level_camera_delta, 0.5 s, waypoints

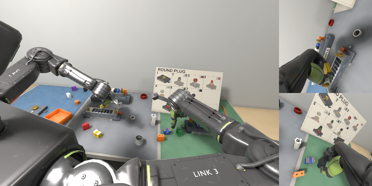R 187 468 500, 0 100 0, 46 0 89, 19, tips 16 23 124, 15 69 125, 6 45 63, -10 43 56, -22 42 51. L -188 473 629, -43 88 21, -40 2 -92, 19, tips 15 -23 124, 15 -70 125, 7 -44 67, -10 -40 59, -21 -40 53. Base. Camera 1463, 1 52 85, 100 -2 0

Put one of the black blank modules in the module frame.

R500500500500500500485t499511498i501488497m500500500r500500500l500500500 L531493450478479434485t501488497i501511497m500500496r499498497l500499498 B500500500
